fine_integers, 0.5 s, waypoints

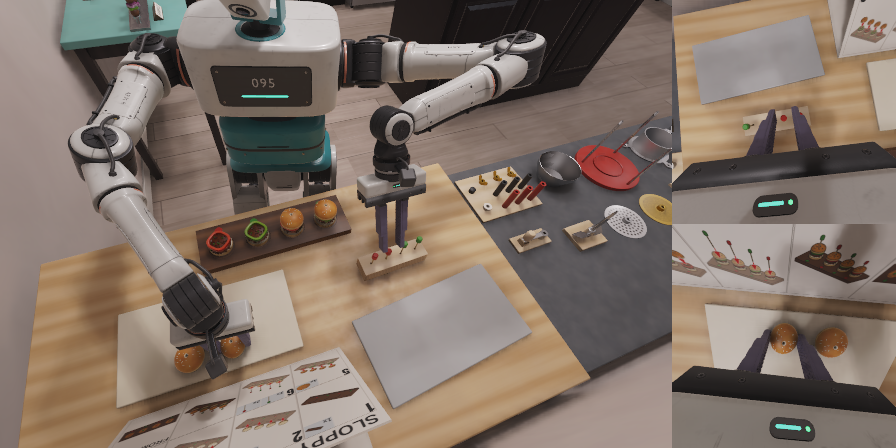R 605 -80 23, 0 0 -100, 20 -98 0, 50. L 434 268 121, 42 11 -90, 27 -96 0, 29. Base. Camera 774 89 736, -54 8 -84, 7 100 5
60531,-8001,2275,-31230,-3151,-24,4996,43401,26755,12115,-29803,-4059,-6770,2909,0,0,0

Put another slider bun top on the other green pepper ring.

55254,-7166,4921,-31230,-3152,-25,4388,43404,26755,12117,-29803,-4058,-6772,2909,0,0,-2
